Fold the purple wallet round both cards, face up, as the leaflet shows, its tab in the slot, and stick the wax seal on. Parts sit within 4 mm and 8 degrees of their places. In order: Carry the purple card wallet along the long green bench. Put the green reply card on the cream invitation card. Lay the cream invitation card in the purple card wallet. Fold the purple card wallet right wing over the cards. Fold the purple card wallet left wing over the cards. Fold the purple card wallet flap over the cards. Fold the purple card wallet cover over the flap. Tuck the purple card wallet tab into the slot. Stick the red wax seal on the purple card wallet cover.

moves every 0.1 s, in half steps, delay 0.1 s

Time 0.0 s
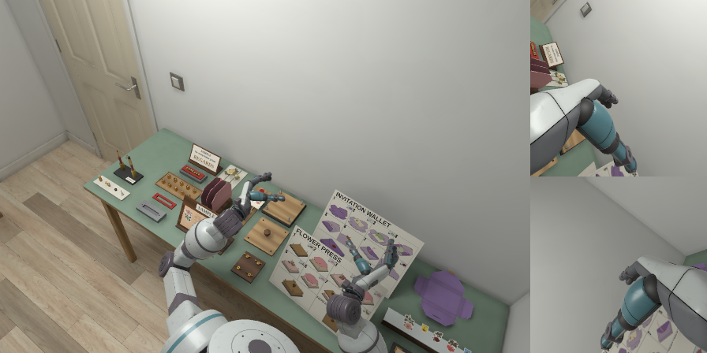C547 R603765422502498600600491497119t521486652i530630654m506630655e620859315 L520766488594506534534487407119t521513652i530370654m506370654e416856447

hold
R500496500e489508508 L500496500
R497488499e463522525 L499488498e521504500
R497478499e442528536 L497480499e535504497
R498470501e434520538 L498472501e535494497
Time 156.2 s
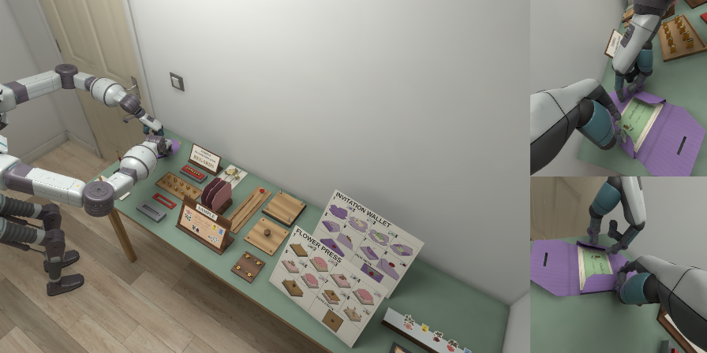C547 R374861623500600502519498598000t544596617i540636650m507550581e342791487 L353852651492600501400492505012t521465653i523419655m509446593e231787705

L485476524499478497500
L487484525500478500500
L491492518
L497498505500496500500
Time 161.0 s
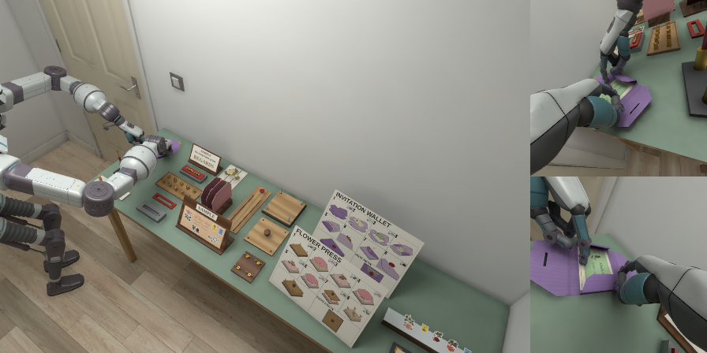C547 R374861623500600502519498598000t544596617i540636649m507550581e342791487 L328862642500600491400499495000t544404617i540364649m508450580e209795712

L497518496513500475500e476524499
Ri500496502 L497516496514500478500
L498510499507500486500
L500504500503500495500
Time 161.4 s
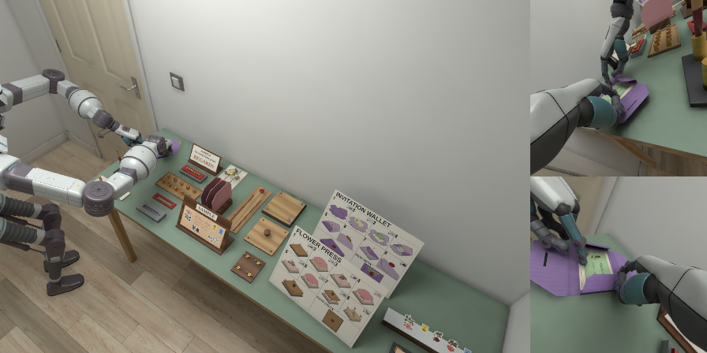C547 R374861623500600502519498598000t544596617i540636649m507550581e342791487 L328865642516599500401516496000t544404617i540364649m508450580e204800712

R501510498
hold
hold
L500504500
hold
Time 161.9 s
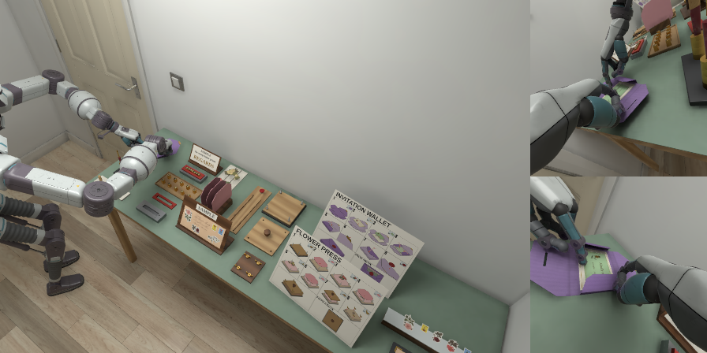C547 R374861623500600502520498598000t544596617i540636650m507550581e342791487 L328865642517598501402517496000t544404617i540364649m508450580e203801712

hold
hold
L500502500
L500504500
hold
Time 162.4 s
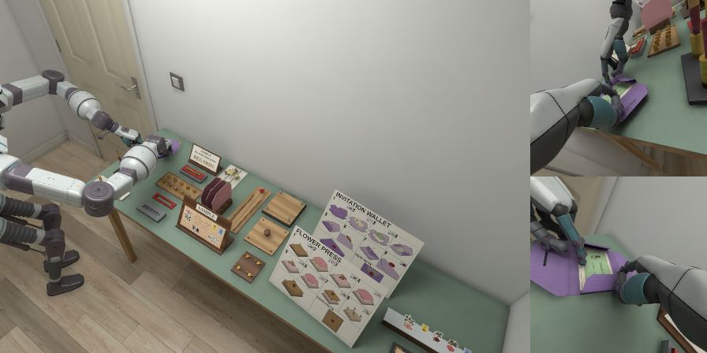C547 R374861623500600502520498598000t544596617i540636650m507550581e342791487 L328866642517598501402517496000t544404617i540364649m508450580e203801712

hold
Ri499496501 L502502501
L504502502
L504504502
R501508498 L504502502
hold
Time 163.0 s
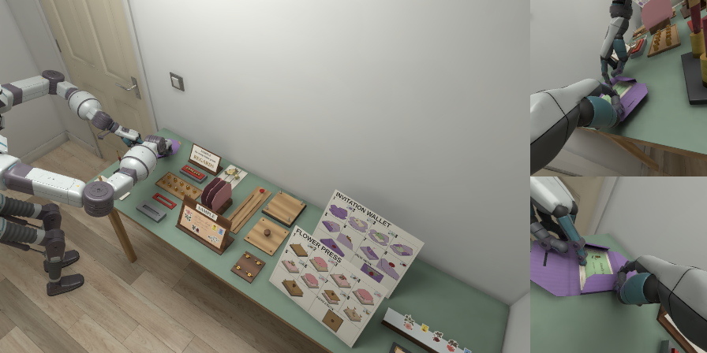C547 R374861623500600502519498598000t544596617i540636649m507550581e342791487 L328866642518598501402518496000t544404617i540364649m508450580e203801712

L502502501
Ri499496502
hold
Li499500501
L502496501
L500490500
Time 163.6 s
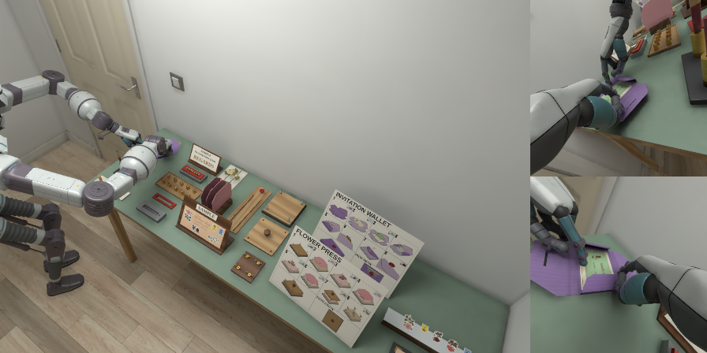C547 R374861623500600502519498598000t544596617i540636650m507550581e342791487 L328866642518598501402518496000t544404617i540363650m508450580e203802712

L493482496499500497500
R498506499 L481474493499500493500
R498486499495496502500 L464474486500500487500i501500499
R496468498496494503500 L448476479501500485500
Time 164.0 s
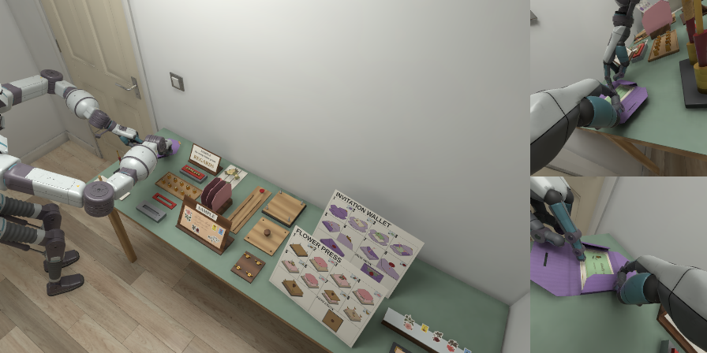C547 R374860623500600502519498598000t544596617i540636650m507550581e342791487 L325861641521598501402521496000t544404617i539364650m508450580e201801712

R492468498493500510500i500499500 L434486470499500488500e447506506
R485482494489504517500i501502499 L429494467499500493500e453504505
R484492496489506521500i501503499 L433506469e459508501
R484496496491508522500 L444518473500500500500e467512499
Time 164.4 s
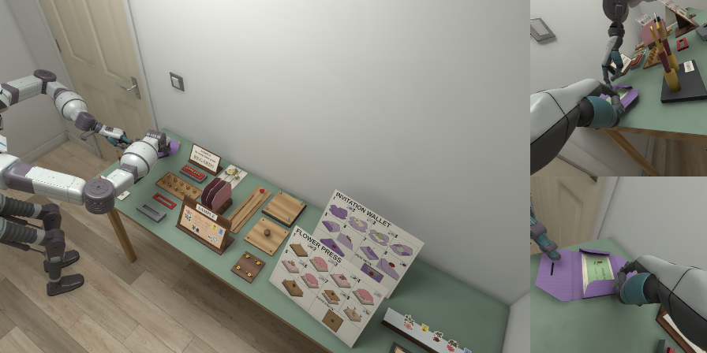C547 R371855622491600496519505598000t544596617i540634650m507550581e343788488 L311858634529596501404529496000t544404617i540364649m508450580e189802714

R481496497491506522500 L462528482e478516495
R482496495489506521500 L477534488e487516495
R485496494490506519500 L489528494e495510497
R485496494490506519500 L498518499
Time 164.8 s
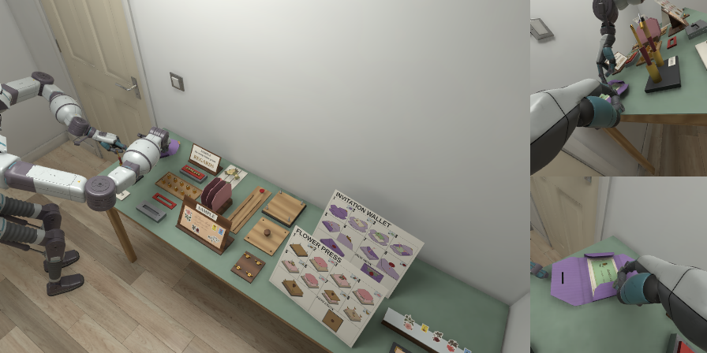C547 R367854621475596490522516596000t544596617i540636650m507550581e343788492 L304864631529596501404529496000t545404617i540364649m508450580e184806713

R490502497494504512500
R496506500
R498508499
R500508500
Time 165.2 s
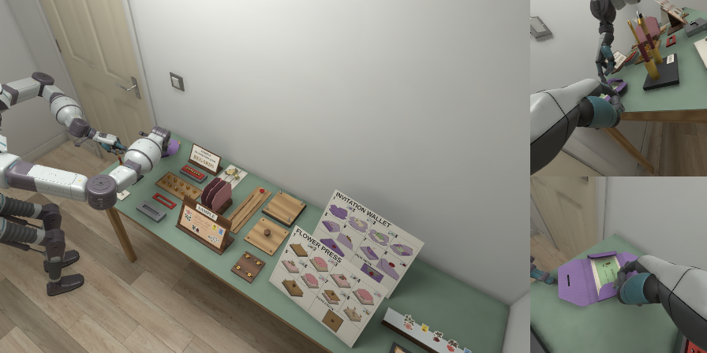C547 R365854620468594487523521595000t544596617i540636650m507550581e344788494 L304866631529596501404529496000t544404617i540364649m508450580e184806712

R500510500
R500510500
hold
hold
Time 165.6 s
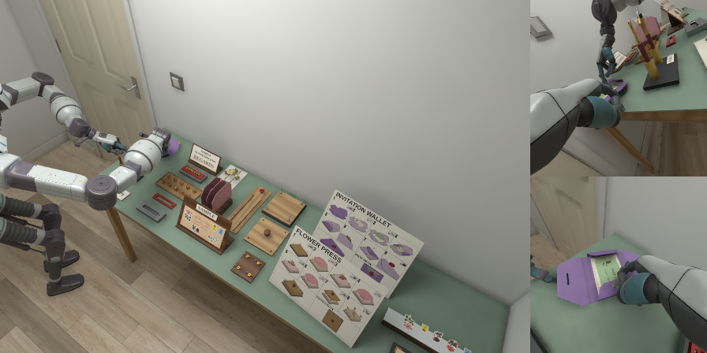C547 R365856620468594487523521595000t544596617i540636650m507550581e343789494 L304866631529596501404529496000t544404617i540364649m508450580e184806712

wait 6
R498502499
hold
R500502500
hold
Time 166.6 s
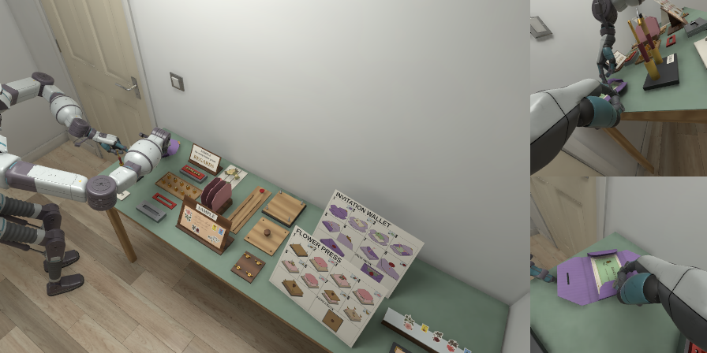C547 R365856620468594487523521595000t544596617i540636650m507550581e343789494 L304866631529596501404529496000t545404617i540364649m508450580e184806713

hold
R499502502
hold
R500504500 L498504499
L499508497
Ri500501499 L499508497501500498500
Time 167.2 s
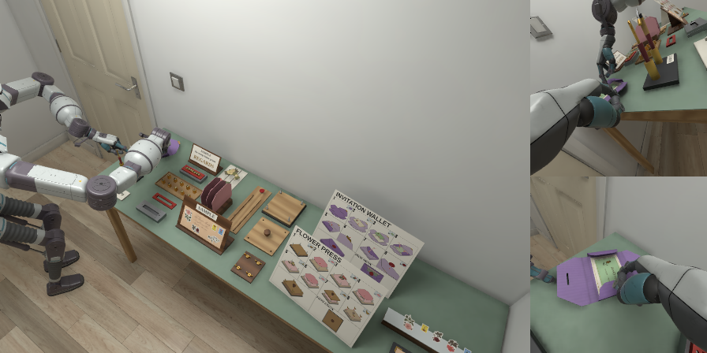C547 R364857620468594487523520595000t544596617i540636650m507550581e343789494 L304866630529596501404529496000t544404617i540364649m508450580e184807712

R500504500 L502506501
R500504500 L511504506
R500504500i499500500 L519502510
L522500509
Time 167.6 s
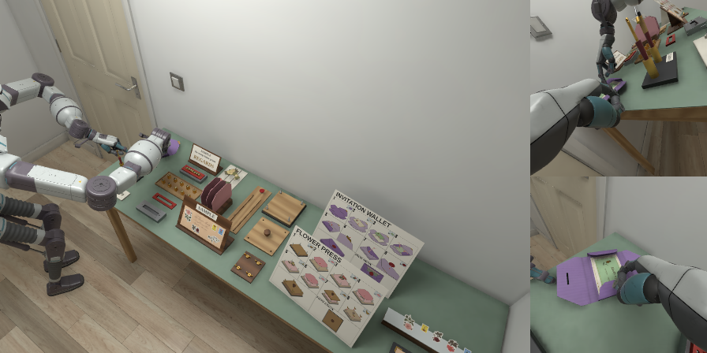C547 R364857620468594488523520595000t544596617i541636649m507550581e343790493 L304868631530596501405530496000t544404617i540364649m508450580e184808712

R500504500 L524500510
L528500515
Ri499499501 L527498514
L516498508i499500500
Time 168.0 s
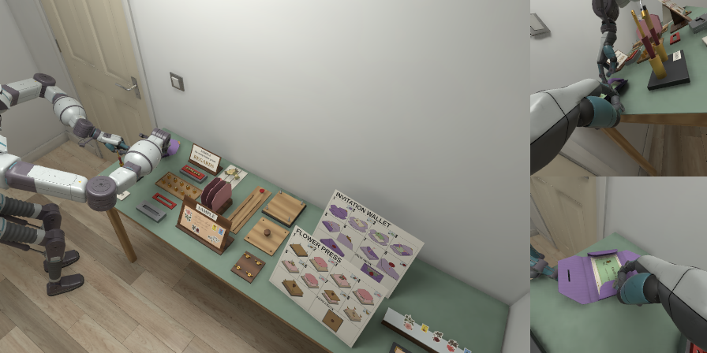C547 R364857620468594488523520595000t544596617i540637649m507550581e343790493 L310868633530596501405530496000t544404617i541364649m508450580e187808712

R500506500
hold
R500504500
L504500502
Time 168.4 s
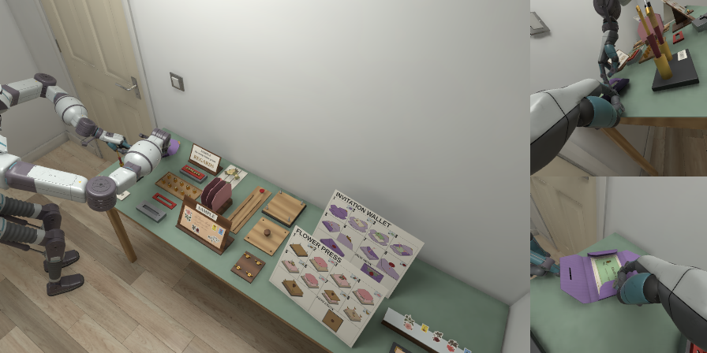C547 R364857620468594488523519595000t544596617i540637650m507550581e343790493 L312867634530596501405530496000t544404617i540364649m508450580e188807712

L514500507499502502500
L521500511e514488503
L525500513e517490502
Ri499498500 L523498512i501500500
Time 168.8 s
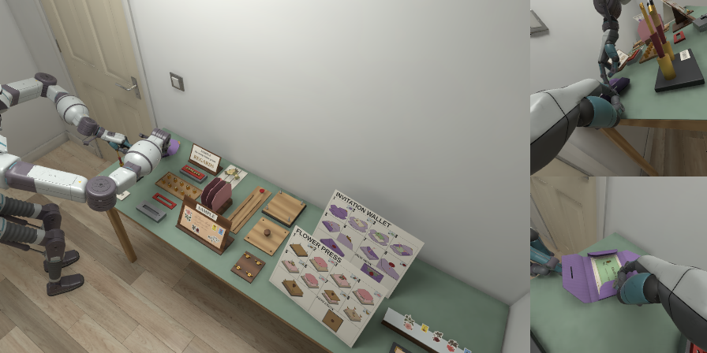C547 R364857620468594488523520595000t544596617i540637650m507550581e343790493 L314867635529596501404529497000t544404617i540364649m508450580e189806712

L519494510
L519490510
L521488511i500499500
Ri499498501 L521486511
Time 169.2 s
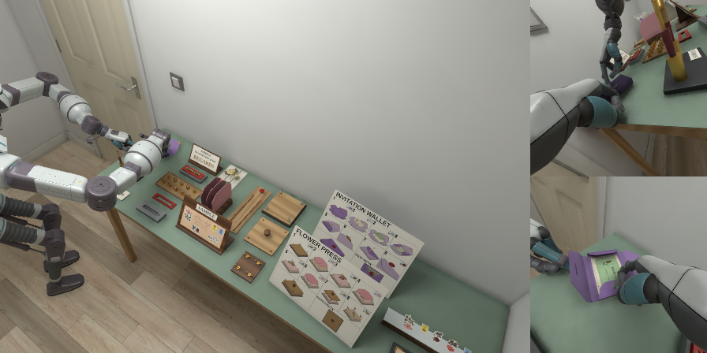C547 R364857620468594488523520595000t544596617i540636649m507550581e343790493 L319866638529596501404529497000t544404617i541365650m508450580e192805712

R500506500 L521484511
Ri499497502 L520486513i499498500
L515488510
R500504500 L511490510i499498500
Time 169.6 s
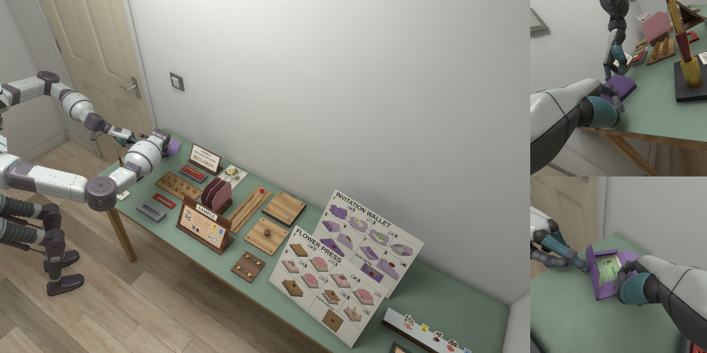C547 R365857620468594488523519595000t544596617i540636649m507550581e343790493 L323863640529596501404529497000t544404617i541365650m508450580e194804713

L509490509i499497499
L508490511i499499499
L509492514e503486504
L511494517e503486504
